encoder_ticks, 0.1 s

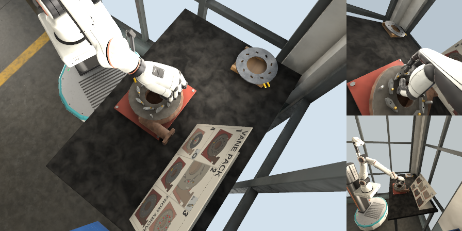R joints -9 8 119 45 36 -93, 580 194 47, 6 4 -100, 65 76 7, 12, tips 25 42 155, 25 89 157, 9 61 105, -14 57 94, -30 56 84. Torso joints 437. Base. Camera 917 5 881, -27 17 -95, 54 84 0
1948,2136,3402,2563,2456,995,12,25,42,155,25,89,157,9,61,105,-14,57,94,-30,56,84,437,0,0,2048

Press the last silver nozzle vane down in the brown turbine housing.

1944,2139,3397,2562,2455,1000,14,26,40,156,25,89,156,9,62,105,-14,57,93,-30,56,84,437,0,0,2048
